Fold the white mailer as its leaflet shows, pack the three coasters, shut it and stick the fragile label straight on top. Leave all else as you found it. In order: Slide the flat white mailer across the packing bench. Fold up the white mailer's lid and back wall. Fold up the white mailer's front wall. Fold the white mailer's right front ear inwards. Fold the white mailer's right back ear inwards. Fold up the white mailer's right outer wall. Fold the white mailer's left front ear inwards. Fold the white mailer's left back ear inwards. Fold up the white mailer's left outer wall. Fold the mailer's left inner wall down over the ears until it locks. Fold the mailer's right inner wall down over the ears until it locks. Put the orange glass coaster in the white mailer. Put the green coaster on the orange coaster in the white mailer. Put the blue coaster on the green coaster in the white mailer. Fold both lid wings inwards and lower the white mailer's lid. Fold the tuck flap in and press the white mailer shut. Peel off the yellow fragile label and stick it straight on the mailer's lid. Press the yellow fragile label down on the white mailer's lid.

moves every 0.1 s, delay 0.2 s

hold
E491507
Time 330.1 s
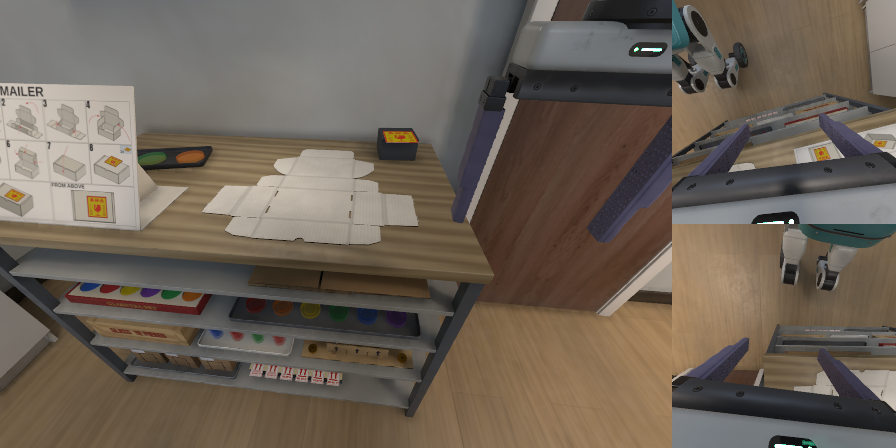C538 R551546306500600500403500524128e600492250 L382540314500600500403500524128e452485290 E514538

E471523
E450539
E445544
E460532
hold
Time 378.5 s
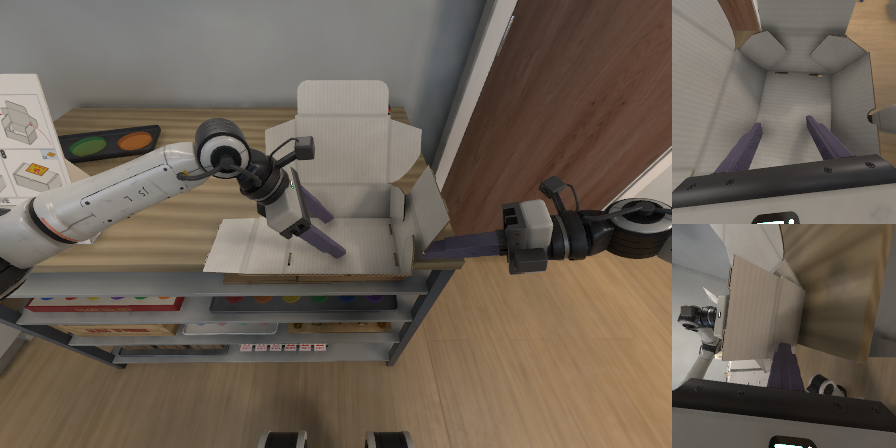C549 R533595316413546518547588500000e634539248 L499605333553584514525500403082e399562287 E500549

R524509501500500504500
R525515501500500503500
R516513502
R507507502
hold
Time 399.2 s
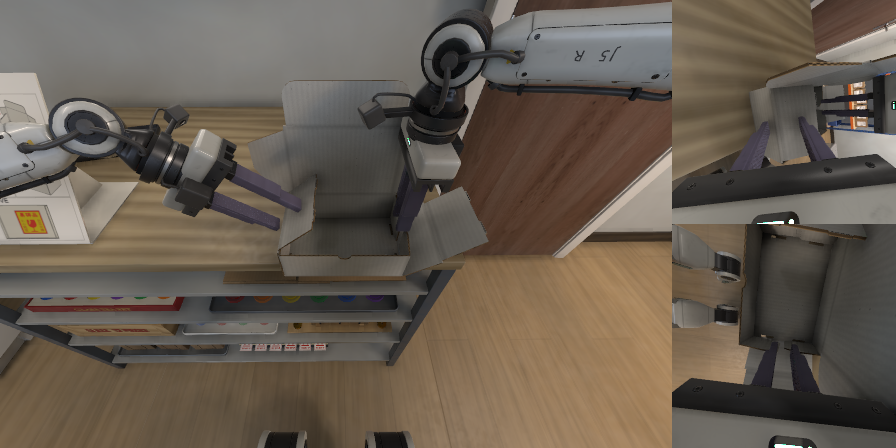C549 R529590328497600501500499600024e595514290 L480587328568571515572431500053e377539272 E500549

L501515500502499522492
L499514500500499523500
L500513500500500523494
L498512500499500523500
L498512500498500522500e541482525
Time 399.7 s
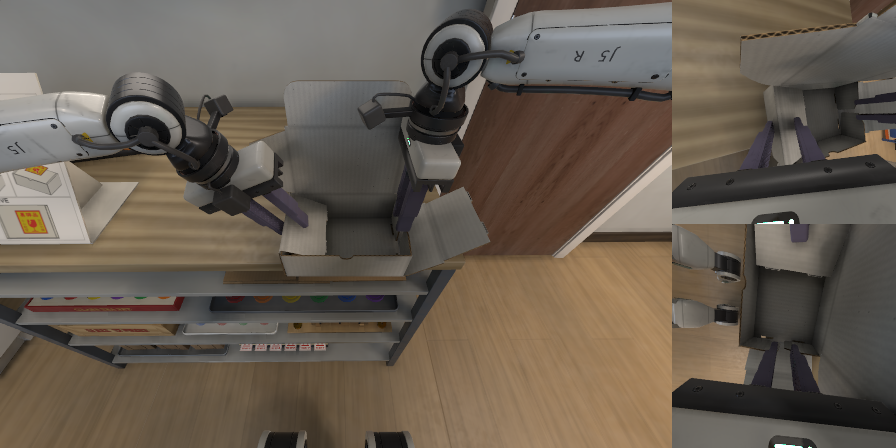C549 R529590329497600501501499600024e595514290 L480593328532592523594467500034e391529286 E500549

L496515500495500519500
L496518500492501514500
L497521500491501507500
L498520500492500503500
L498512500495500501500
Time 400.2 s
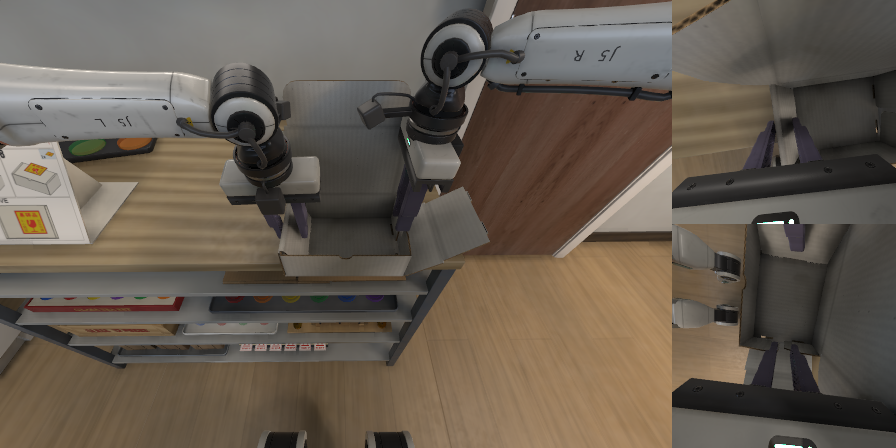C549 R529590328497600501501499600024e595514290 L479599328502598517600498499032e406524295 E500549

L498506499498500500485
L497498499
L496493499499500501467
L496490500
L495492501
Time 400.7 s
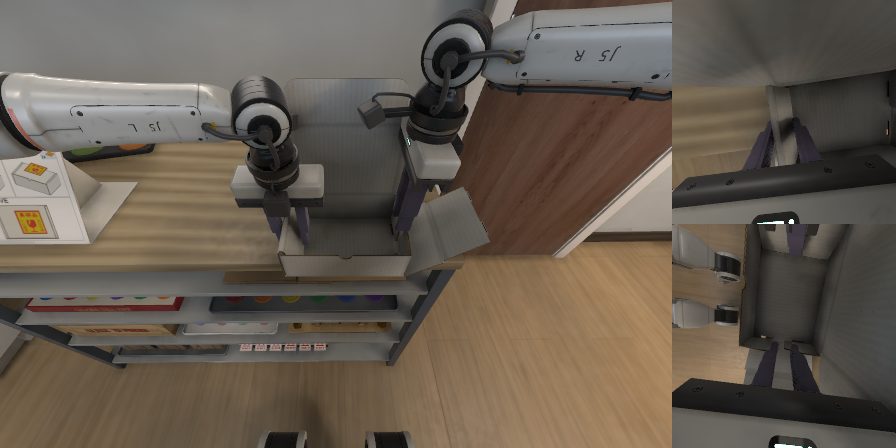C549 R529590328497600501500499600024e595514290 L479602328501599510600499500032e408526296 E500549

L495496501
L496499500
L495500500
hold
hold
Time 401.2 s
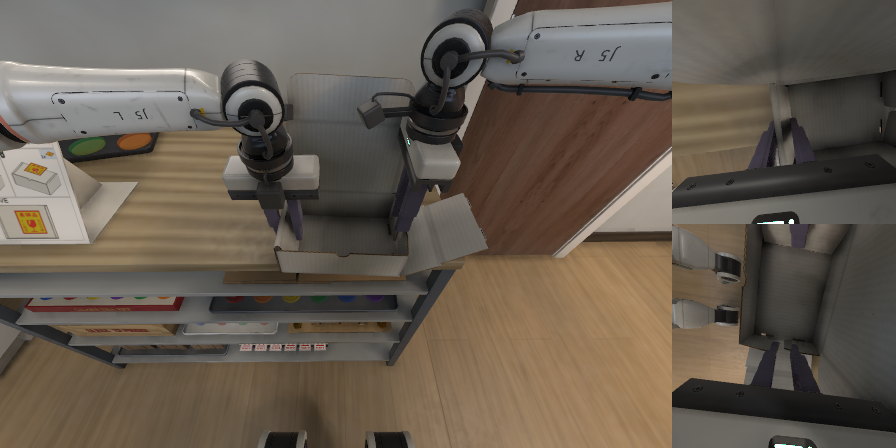C549 R529590328497600501500499600024e595514290 L477599328501599510600499499022e407525295 E500549

hold
L501501500
hold
hold
L501506501
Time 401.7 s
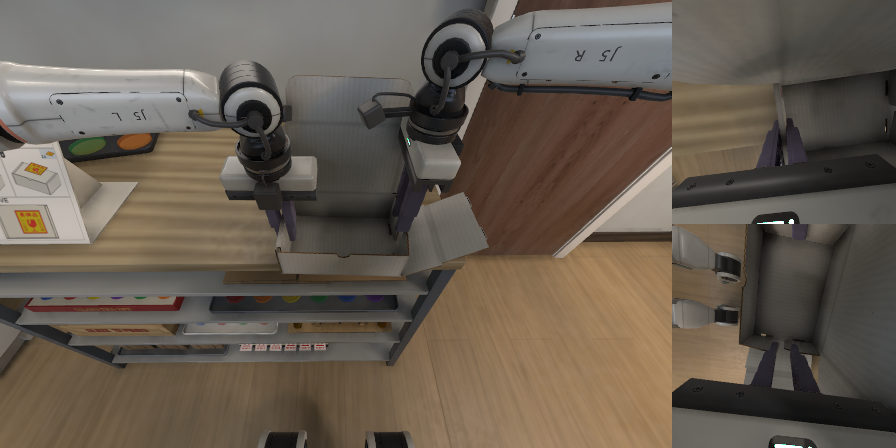C549 R529590328497600501500499600024e595514290 L476600328499600510600501499010e407525295 E500549

L501512501500500499504
L501516500
L501517500
L501524500499499500504
L501526499
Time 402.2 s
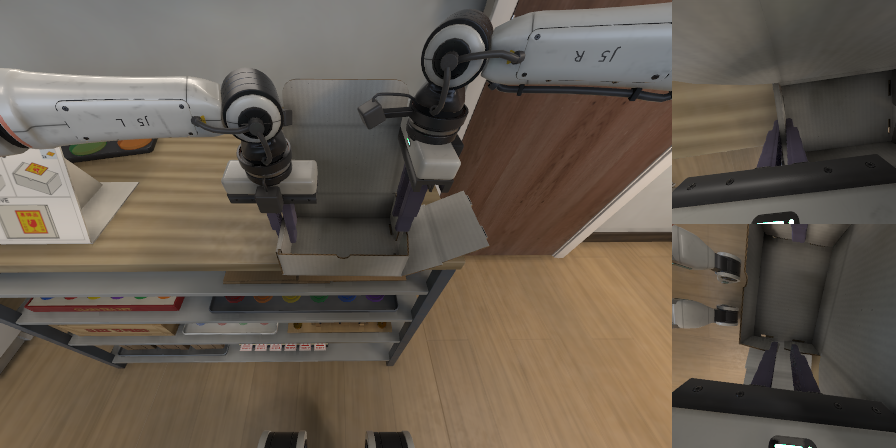C549 R529590329497600501500499600024e595514290 L476601329500599510600500499009e407526296 E500549

L500520499
hold
L500510499
L500507499
hold
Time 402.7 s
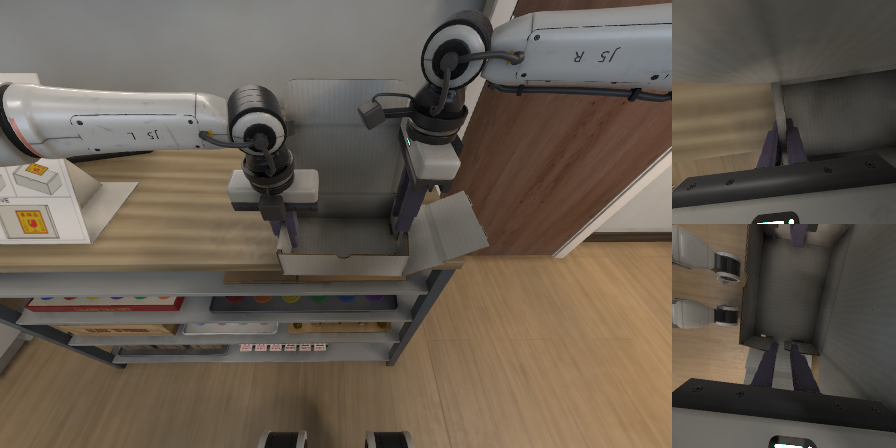C549 R529590329497600501500499600024e595514290 L476606329500599511600500499009e407528296 E500549

hold
R502492499499501501503
R504479499498503502500
R512467500494511506500
R522464500490520511500e524495483 L500507499499500500500
R531465499487526515500
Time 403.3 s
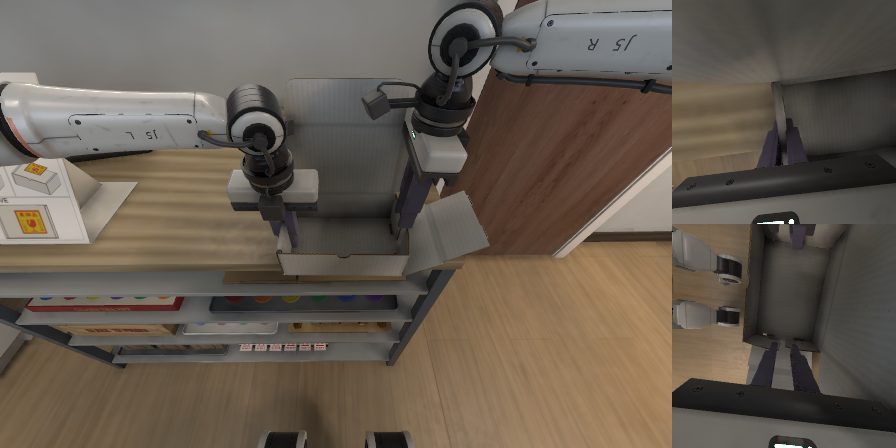C549 R530584328494600499504501600027e598512287 L476605329500599511600500499009e407528296 E500549

R536469499485530517500
R541478500484531517500
R544489500484531517500
R547499500484532518500
R548507500484532518493
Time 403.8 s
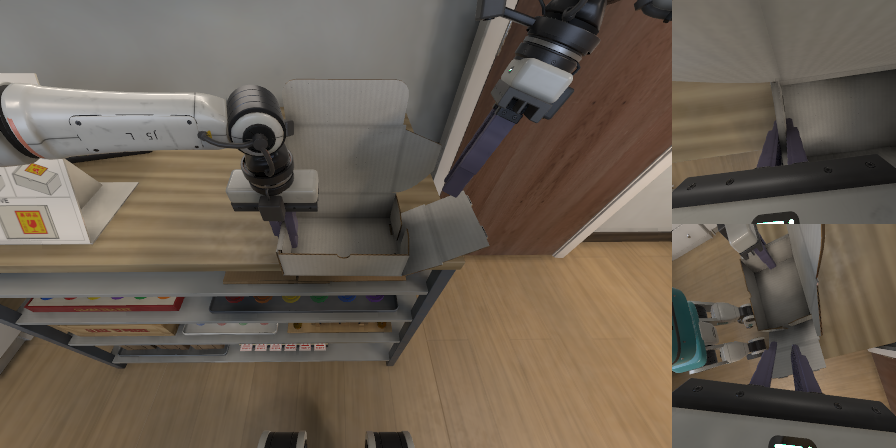C549 R547569328465592486545530584027e614515276 L476606329500599511600500499009e407528296 E500549

R543514500485531517500
R534522501485530516490e521520466
R520535500486529515500
R506544499487527514500
R496545499490521512500
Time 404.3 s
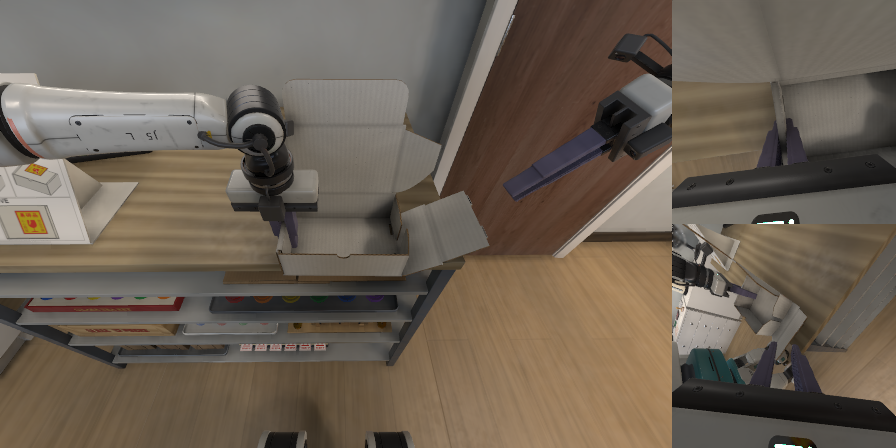C549 R570573327430571494565568535026e629528257 L476606329500599511600500499009e407528296 E500549

R489539501493515508500
R482530503496509504500
R478520503
R485511502
hold
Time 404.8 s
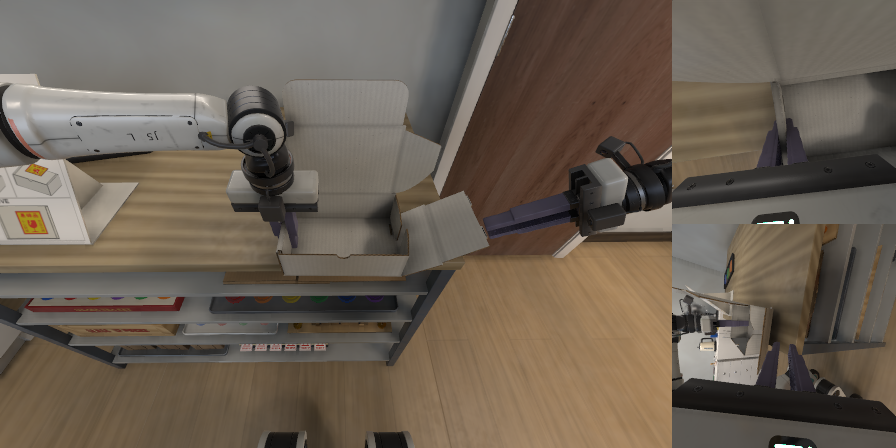C549 R566596327418556511556583499017e633537249 L476606329500599511600500499009e407529296 E500549

hold
hold
R500500501
hold
R500500501
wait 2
R494489500500500502513
R487479500500500503540
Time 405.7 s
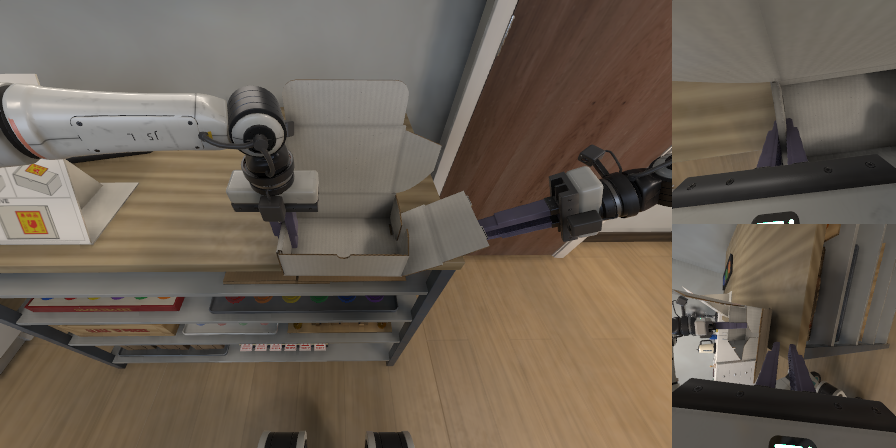C549 R564597328418556511557582500017e633538250 L476606329500599511600500499009e407529296 E500549

R484478501500500503500
R484482501500500502540
R483487501500500501528
R482490500500500500513
R480492500e497493505
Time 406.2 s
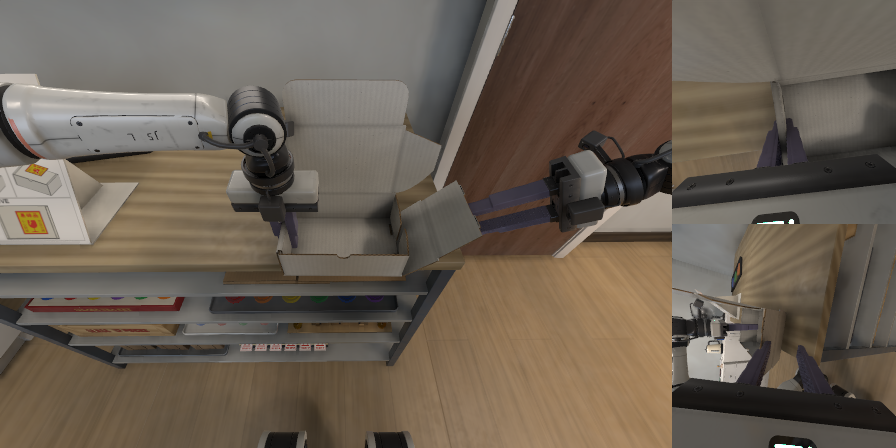C549 R557588328416553511553585500057e633536249 L476606329500599511600500499009e407529296 E500549

R478493501
R477494501500500499500
R477496500500500498500
R471498499499499497500
R469501499499499496500
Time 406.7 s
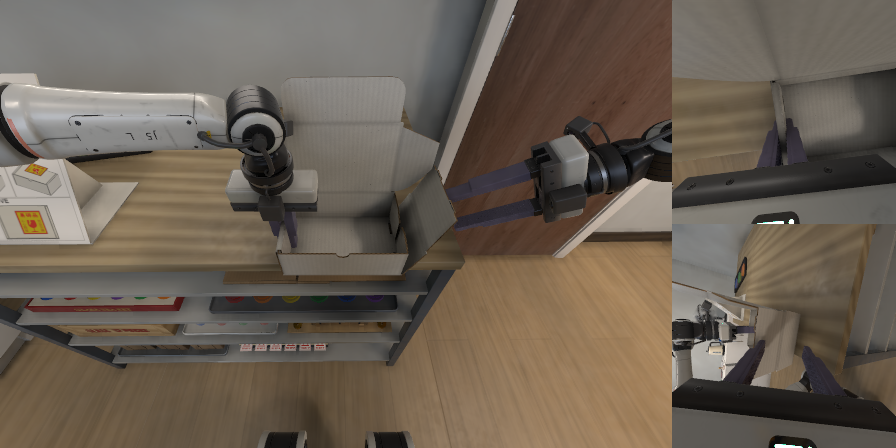C549 R547582328416553512554584500069e632533252 L476606329501599511600499500009e405529295 E500549

R471504499500499495500
R476503500500500494494
R479506501500500493500
R480509501501501491492
R482512501502503488500
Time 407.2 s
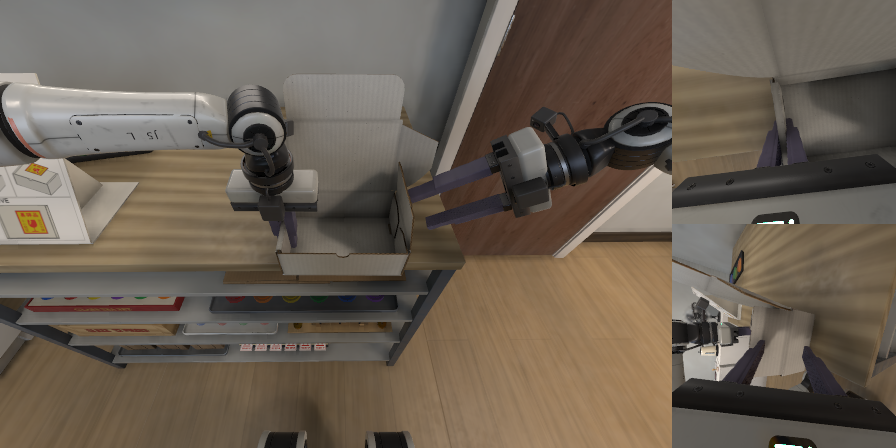C549 R532583328421560511560580499070e628530261 L476606329499599510600501499009e407528296 E500549

R485515500503504485487
R491516500505504482500e483468515
R496516500506504480491e479466516
R500515500504503479500
R499515500500501478492e469473524
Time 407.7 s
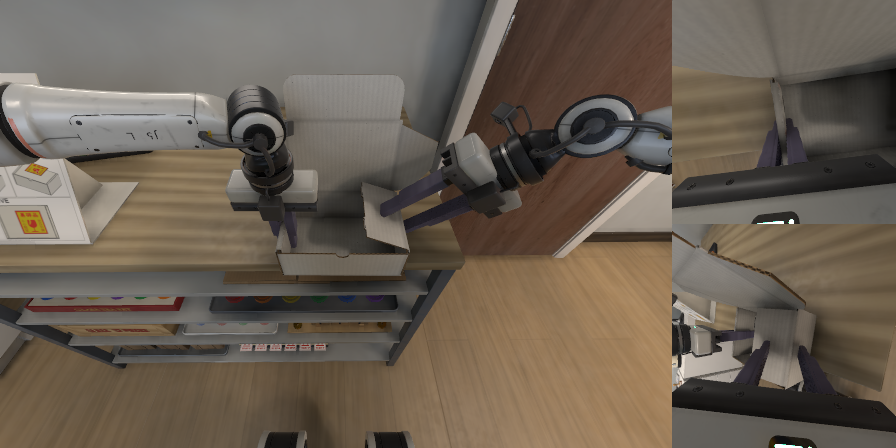C549 R525589328441578520580561500046e620516269 L476606329499599510600501499009e407528296 E500549

R501514501499500477500
R500511501499500478495
R502511501499500478500
R502512501499500479500
R503516500500500483500
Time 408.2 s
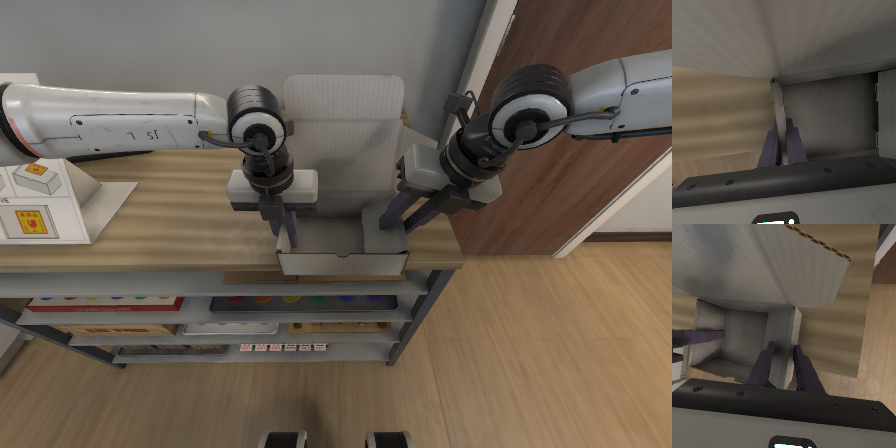C549 R526593328474594523596527500033e605504278 L476606329499599510600501499009e407528296 E500549

R504518500500500488500
R503520500499500494500
R502519500499500498500
R501512500e500509505
R501504500500500499485
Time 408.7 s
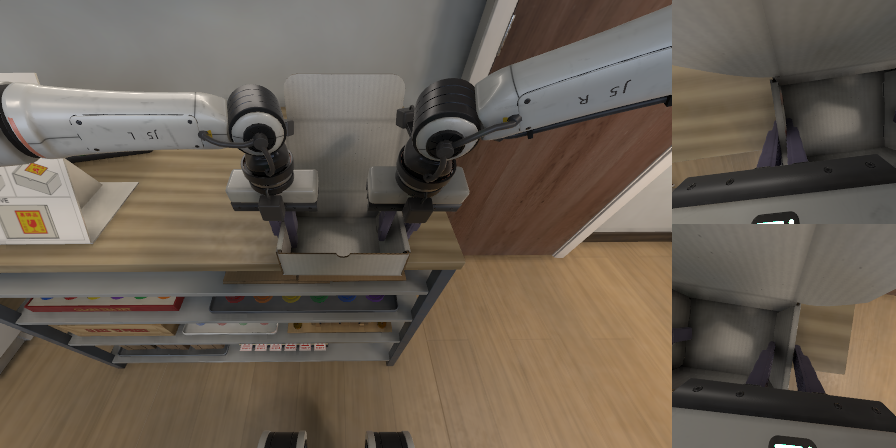C549 R527602328500597523600500500033e587500287 L476606329500599510600500499009e407528296 E500549

R502497500
R503491500499500500467
R504490500
R503492500
R502494501
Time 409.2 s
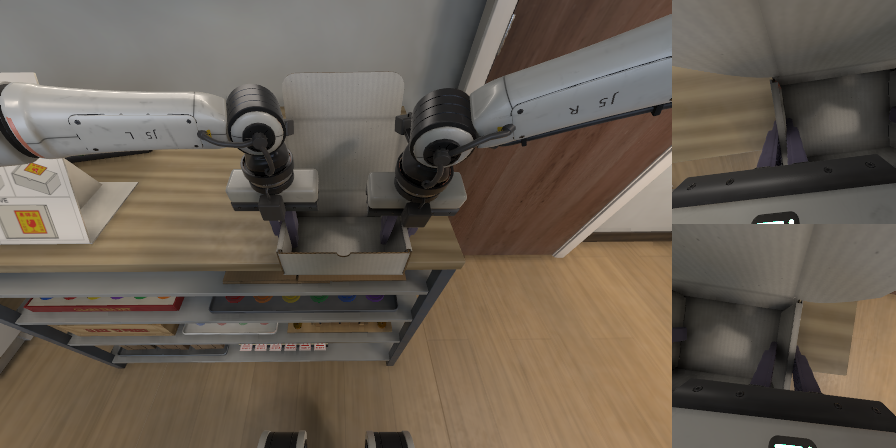C549 R528601328500598522600501499019e589500286 L477605329502599510600498499009e406529295 E500549

R500494501
hold
hold
hold
hold
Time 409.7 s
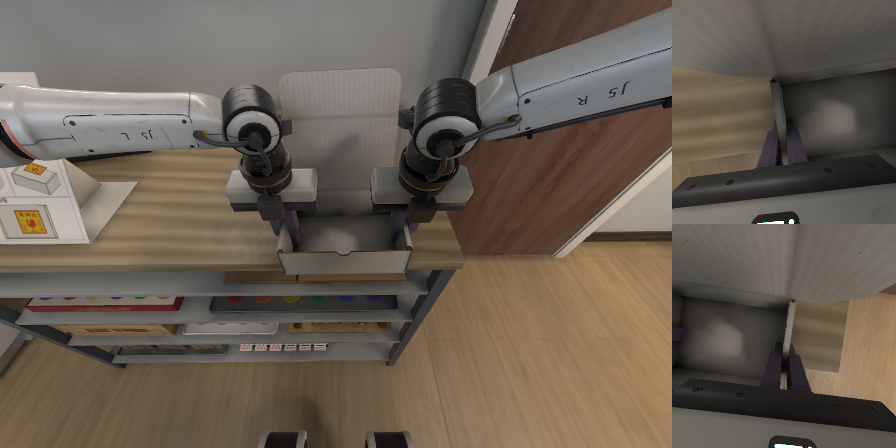C549 R529600328503598522600497499009e588499286 L477605329503599510600497499009e406529295 E500549

hold
R498503500
R498509500501500504504
R499513500
R499515500e504512505
R499517499e503515507
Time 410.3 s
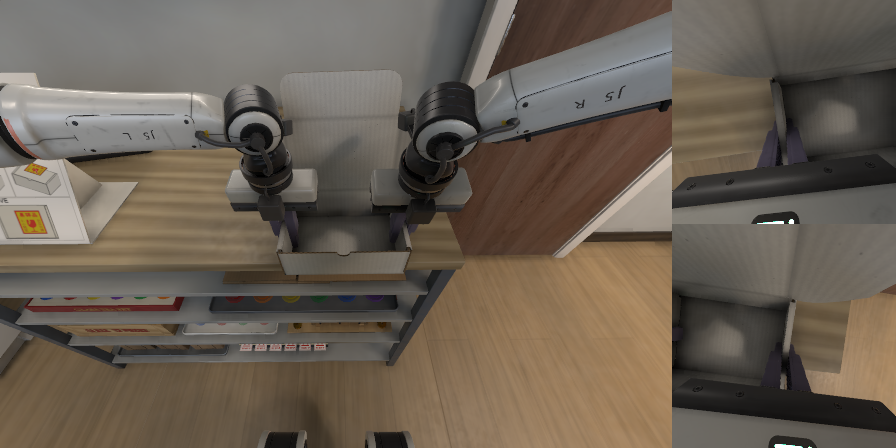C549 R529602328501598522600499499009e589501287 L477606329501599510600499499009e407528296 E500549

R499522499e501517508
R499521499
hold
R499510498
R499505498
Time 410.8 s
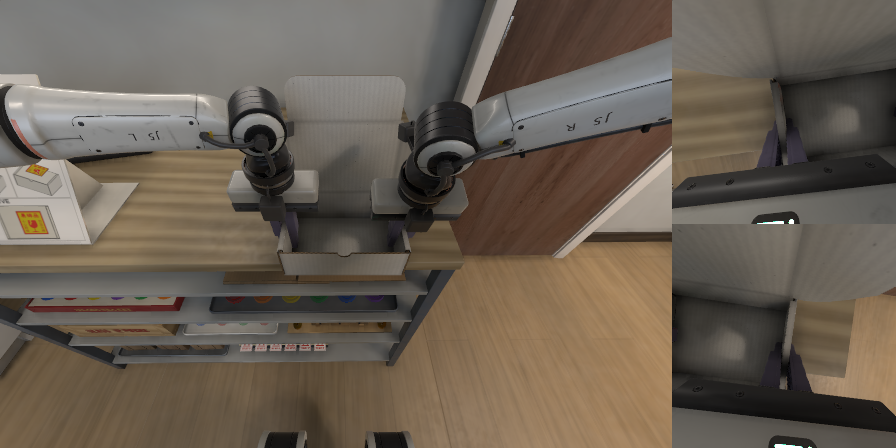C549 R529605329500597524600500500010e591505289 L477606329500599510600500499009e407529296 E500549

R499504498
R499503498
L499506499
hold
R498503500 L498506500
R493503508 L493506508
R487503518 L487506518
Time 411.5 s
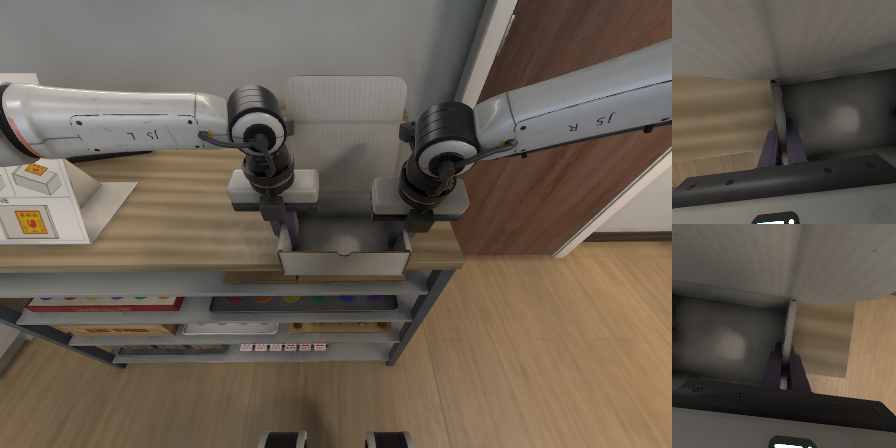C549 R529605328500597524600500499009e591505288 L477606329500599510600500499009e407528296 E500549

R484503522 L484506523
R484503522 L484506523
R484502522 L484505522
R484502522 L484505523
R484502523499500500500 L484505523
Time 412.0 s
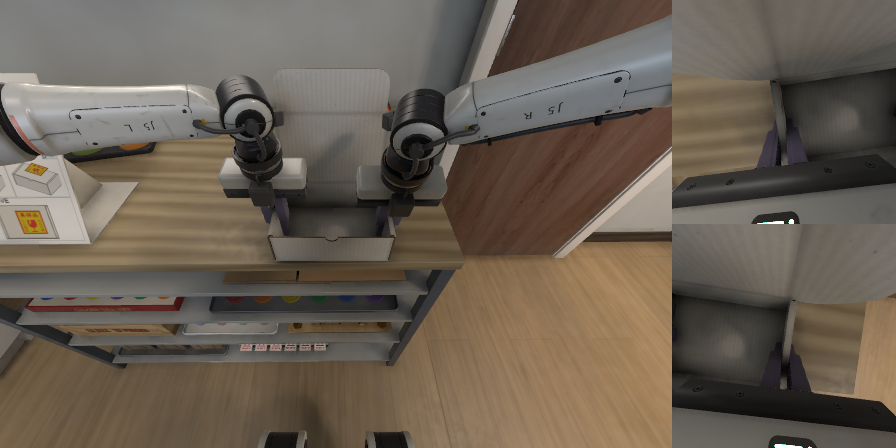C549 R523605337500597524600500499009e584508292 L471606338500599510600500499009e405529295 E500549

R484502522 L484505523
R484502522 L484505523
R484502522 L484505523
R484502523 L484504523
R485502521499500500517 L485504521499500500517
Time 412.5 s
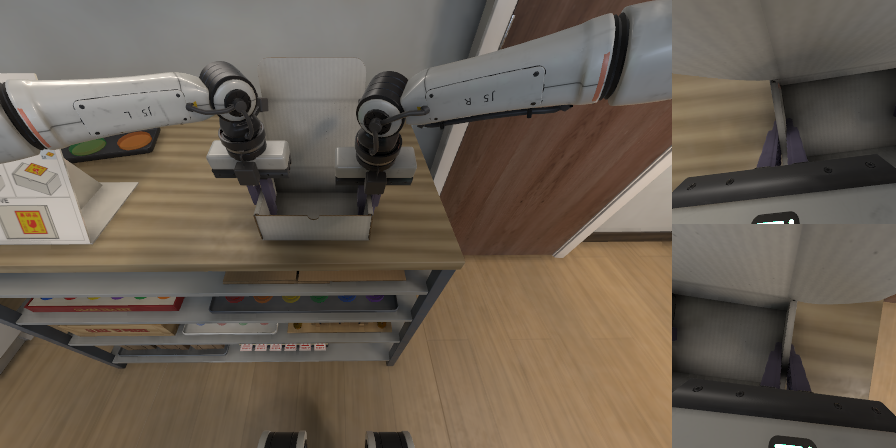C549 R515605350500597523600500499009e574513297 L462606350500599510600500499009e405531295 E500549

R491501513 L491504513
hold
L500504500
hold
hold
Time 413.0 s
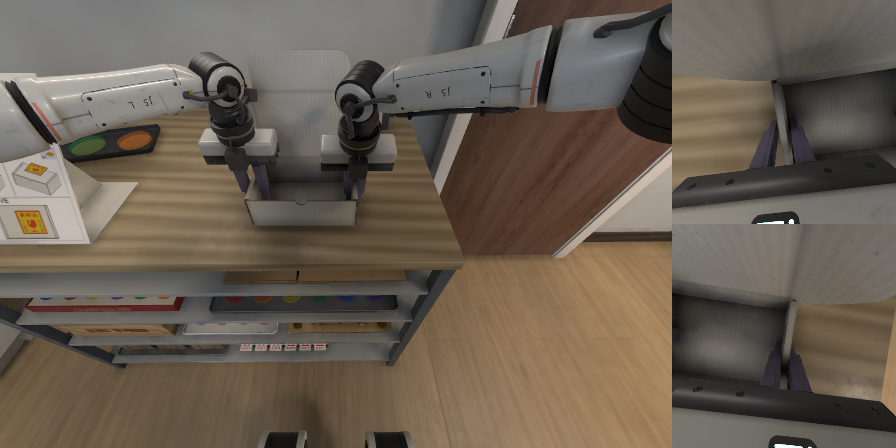C549 R509605358500597523600500500019e566517299 L456606359500600510600500499025e407532296 E500549

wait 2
R500498500 L501501500
R500482502 L501484501
R501464503 L501463501e502480499
R501453502 L501451501
R501456501500499500500 L501454501500499500500
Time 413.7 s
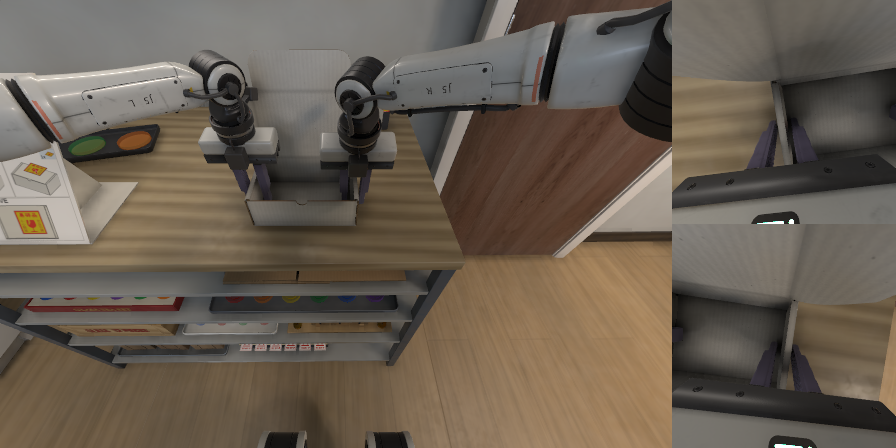C549 R509602358500598522600500499026e566516299 L457603358500600509600500499026e407531296 E500549

R501474501 L501472501
R500492501500500500500
hold
hold
R500500500
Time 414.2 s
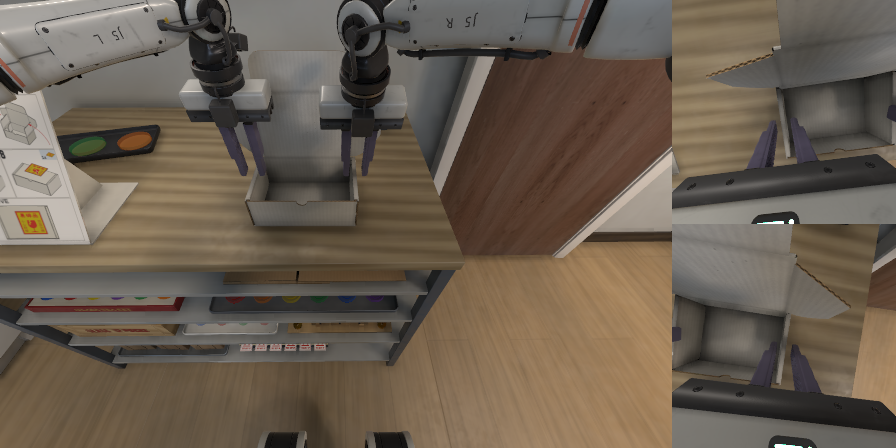C549 R509585359500597522600500500026e567509297 L457585359500600510600500500026e409522295 E500549

hold
R500500499 L500500500
L500499499
hold
hold
hold
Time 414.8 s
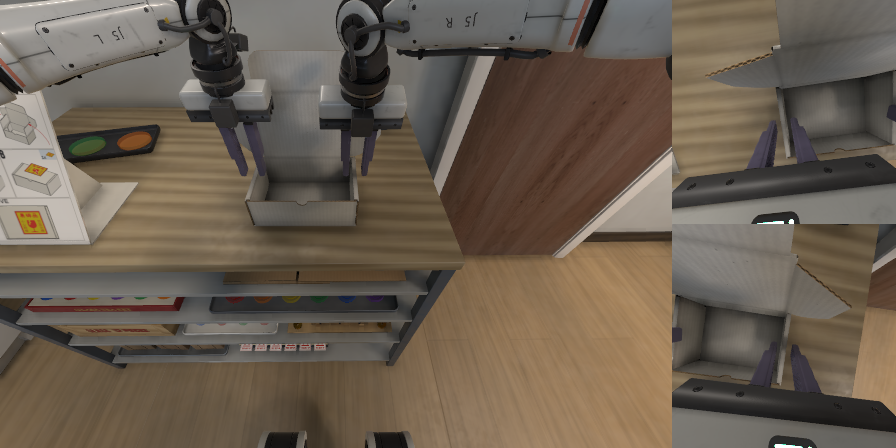C549 R509585359500597523600500500026e567509297 L457585359500600510600500500026e409522295 E500549

R500501498500501500474 L500501500500501500474
R500503497 L500503499
R500507498e499499499 L500508499500501500500
R500510500 L499512500
R500511500 L499513500
R500512500 L499515500
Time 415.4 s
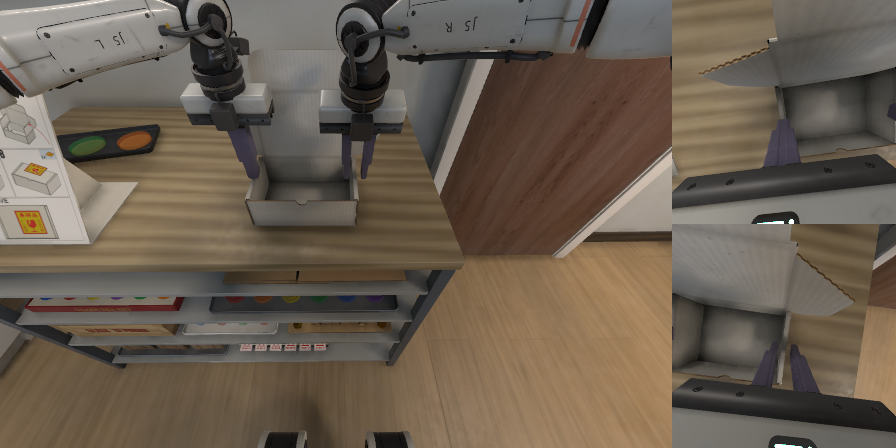C549 R509587358500597523600500499012e567508296 L457587359500600510600500499000e408523295 E500549

R501514500
R501509500 L499510500
R502491500 L499491500
R502473500 L499473500
R500472500 L500471500
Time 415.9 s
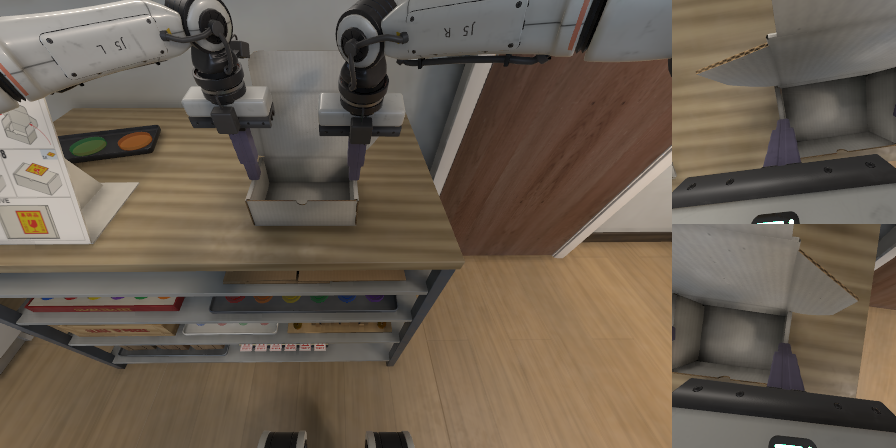C549 R509587358500597523600500499000e567508297 L457587359501600510600500499000e408523295 E500549

R499487499
hold
L500501501
L500499500
R500496499e500495500 L500495500e501493500
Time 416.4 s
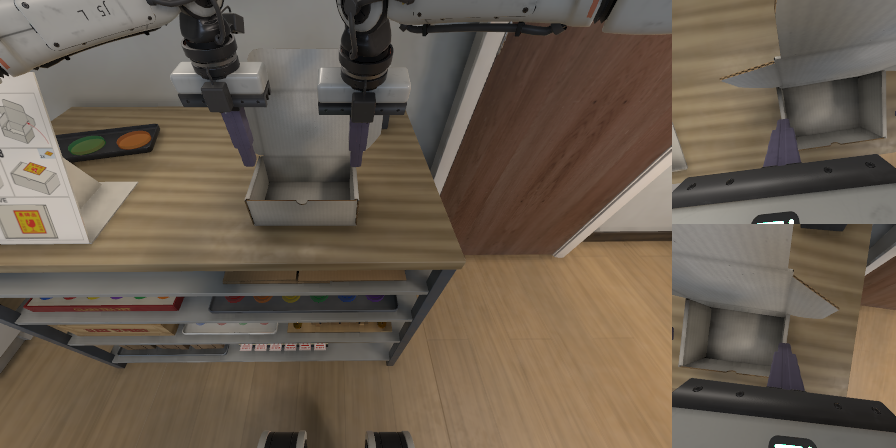C549 R509579358500597522600500499000e567505295 L457579358500600509600500499000e409520294 E500549

R500490500e500488500 L500490501e500486500
R500482500e500481500 L500483500e500481500
R500477500e500478500 L500477499e500478500
R500472500e500476499 L500472500e501476500
R500473500e500477499 L500474500e501477500
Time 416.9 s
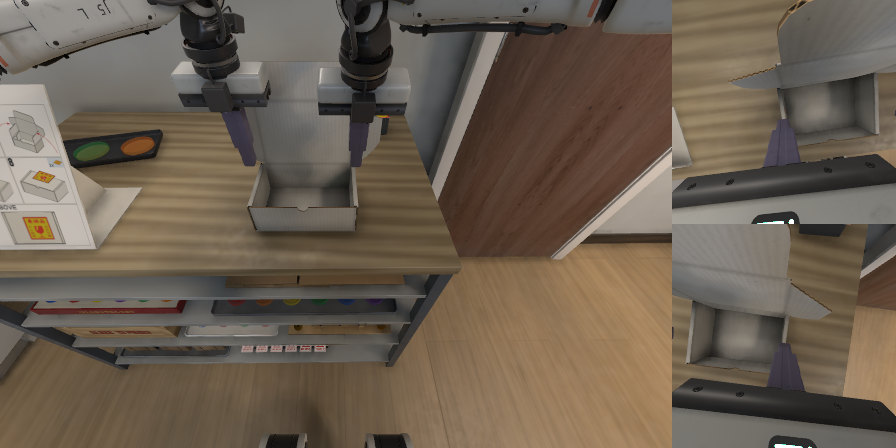C549 R509579358500597523600500499000e567505295 L457579359500600510600500499000e409519295 E500549

R501478500e500479500 L500478500e500479500
R500481500e500480500 L500481500e500480500
R500482500e500480500 L500482500e500480500
R500481500e500480500 L500481500e500480500
R500480500e500480500 L500480500e500480500
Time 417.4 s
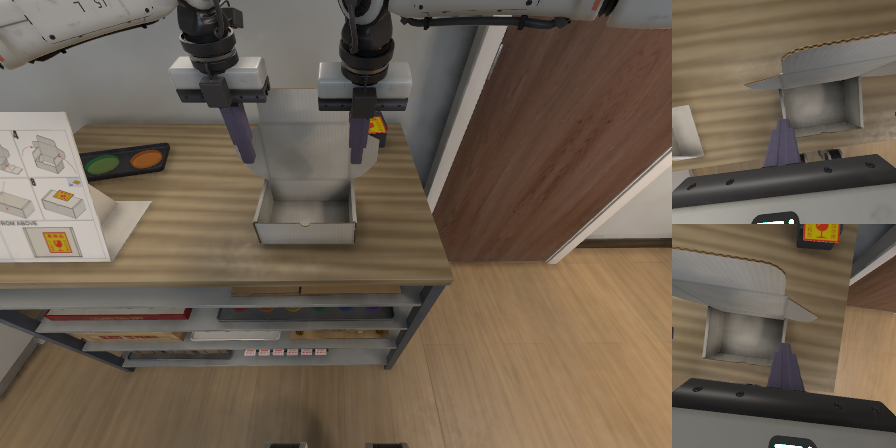C549 R509577358500597522600500499000e567504295 L457578359500600509600500499000e409518294 E500549

R500481500e500481500 L500480500e500481500
R500483500e500482500 L500483500e500482500
R500488500e500484501 L500489500e499485501
L500496500
hold
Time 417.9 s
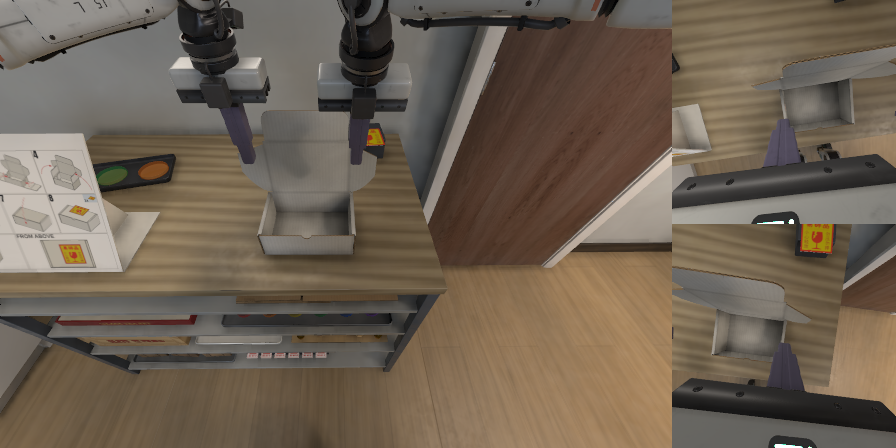C549 R509578358500597523600500499000e567505295 L457578359500600510600500499000e409519295 E500549

hold
hold
R500499500
L500499500 E502500
E519499
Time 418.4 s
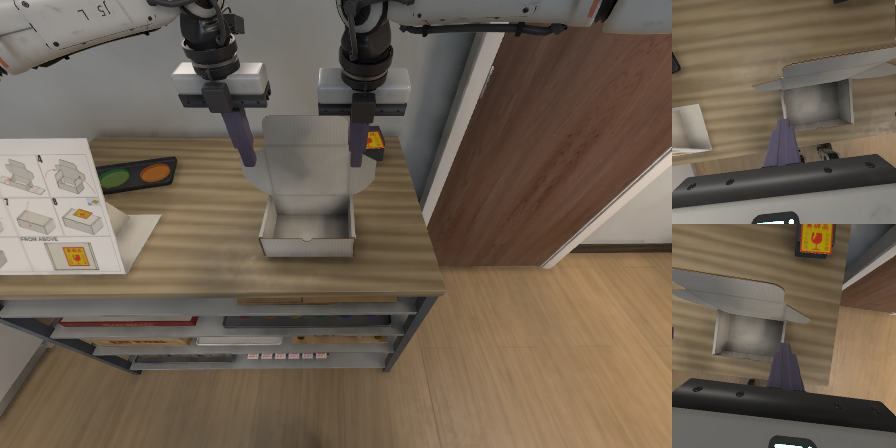C549 R509579358500597523600500499000e567505295 L457579359500600510600500499000e409519295 E500549

E548497
E583495
E613494
E631493
E634493
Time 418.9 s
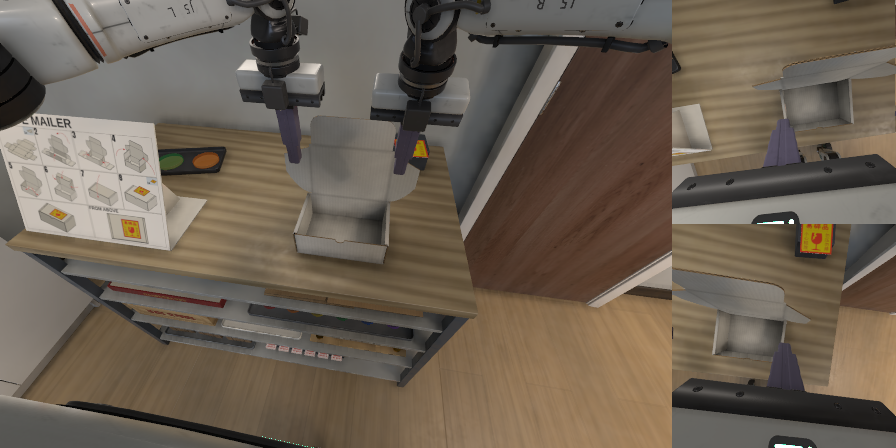C548 R546579349507597521595500470000e583505272 L496580365503600509595500470000e432520318 E517548

E623494
E598495
E563497
hold
hold
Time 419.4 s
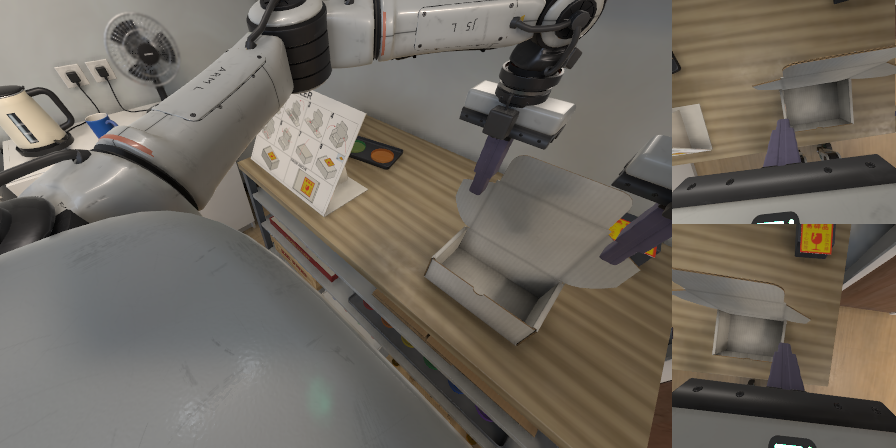C546 R606580300518597514561500421000e592506216 L574580342508600506561500420000e494520340 E552546

hold
hold
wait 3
B500500498
B500500493
B500500487
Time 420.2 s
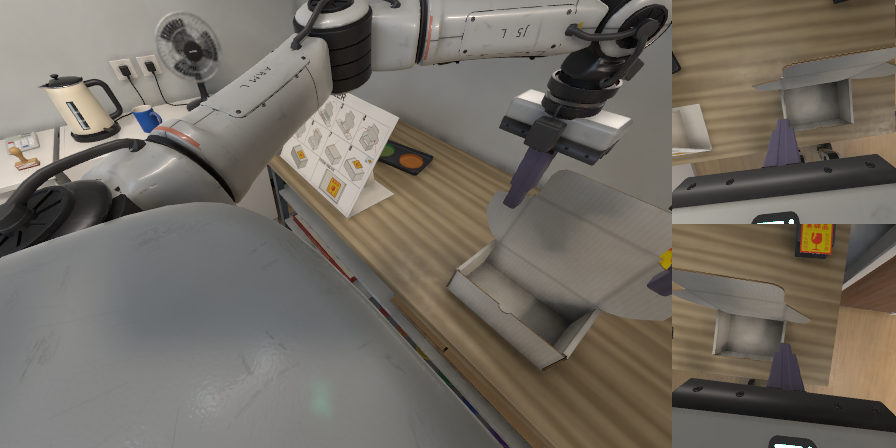C546 R609580296518597513557500418000e591506212 L579580339508600505557500418000e499520340 E554546

B500500481
B500500475
R501500499 L501500499 B500500470
B500500464
B500500459
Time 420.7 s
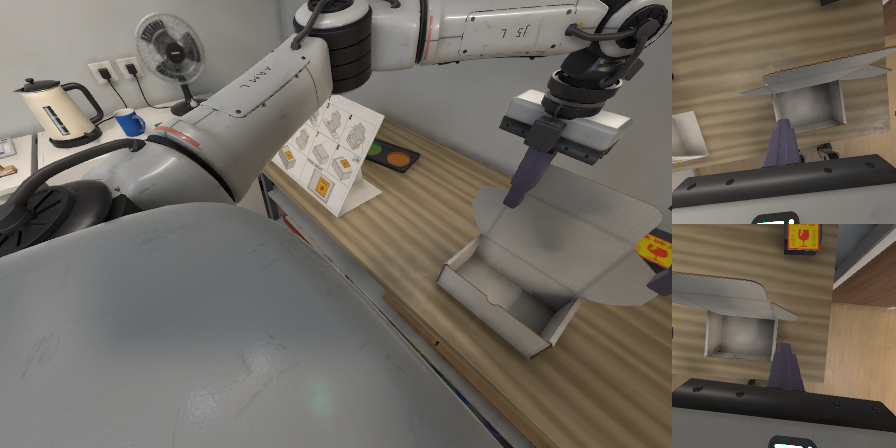C546 R609580296519597513557500418000e591506211 L579580339508600505557500418000e501520340 E554546

B500500454
B500500449
B500500445
R500500499500501500500 B500500440
B500500436
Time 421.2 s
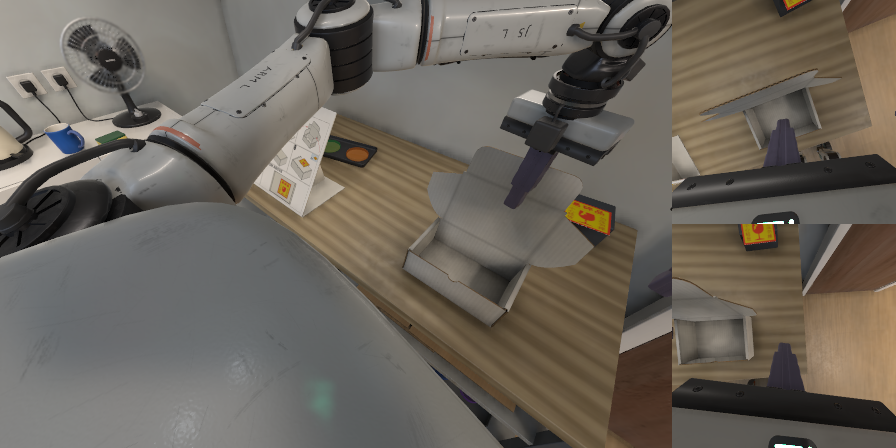C546 R609580295519597513557500418000e592506212 L580580338508600505557500418000e500520340 E554546

L501500499 B500500432
B500500429
B500500426
B500500424
B500500421
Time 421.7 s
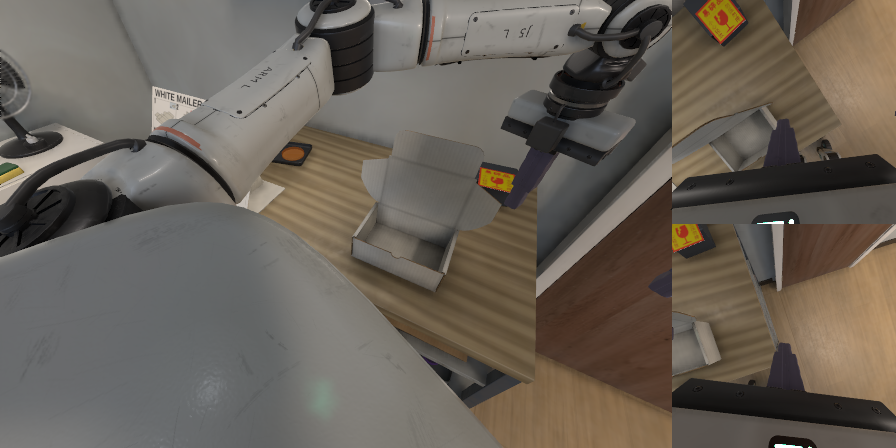C546 R609580295519597513557500418000e592506212 L580580338508600505557500418000e500520340 E554546

B500500419
R501500499 B500500417
B500500416
B500500415
B500500415
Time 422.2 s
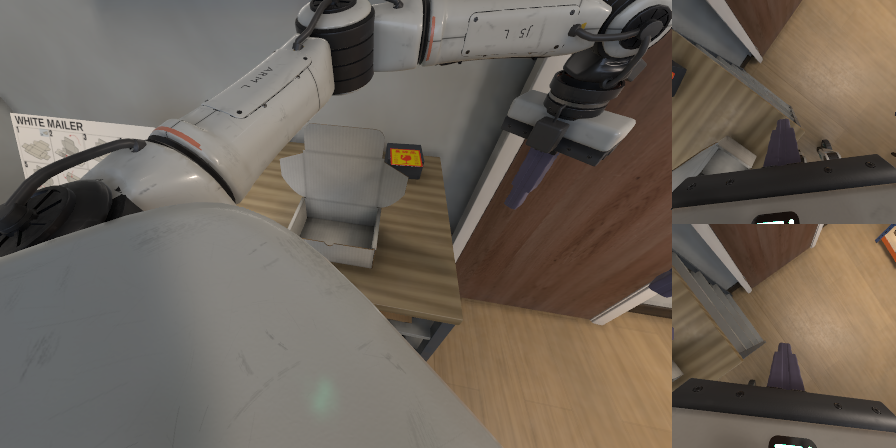C546 R609580295519597513557500418000e592506212 L580580338508600505557500418000e500520340 E554546

B500500416
B500500416
B500500416
B500500418
B500500420
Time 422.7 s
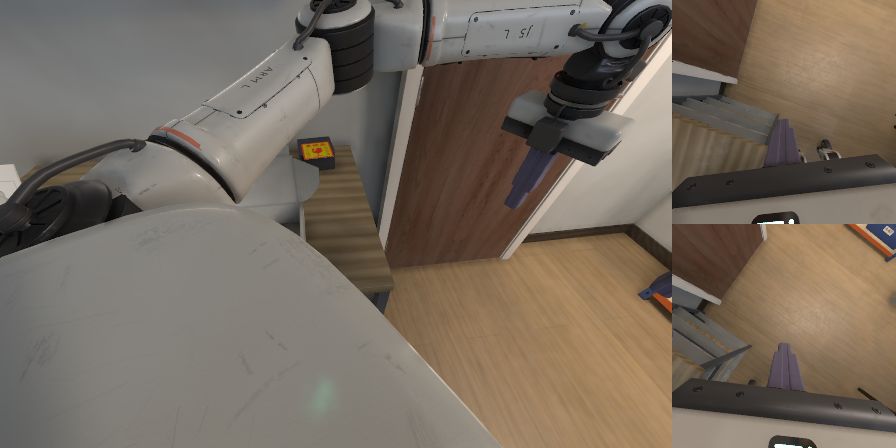C546 R610580295518597513557500418000e591506208 L580580338508600505557500418000e504520339 E554546

B500500422
B500500424
B500500427
B500500430
B500500433
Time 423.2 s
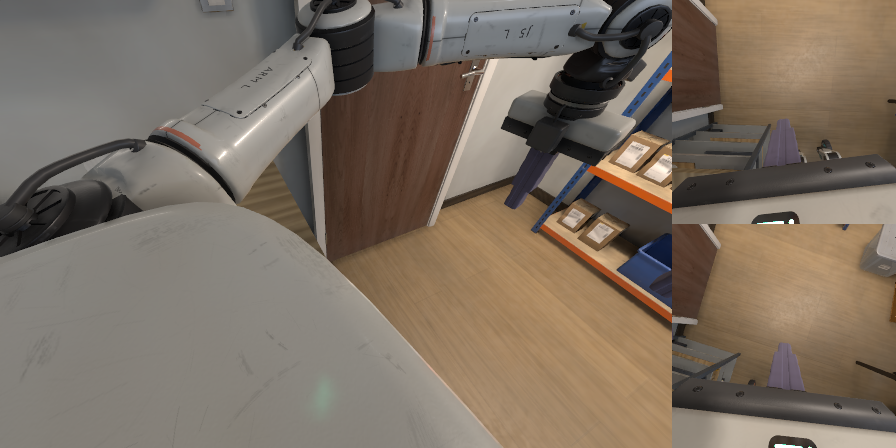C546 R610580295518597513557500418000e591506209 L580580338508600505557500418000e503520339 E554546

R499500501 B500500437
B500500442
B500500446
B500500451
B500500456
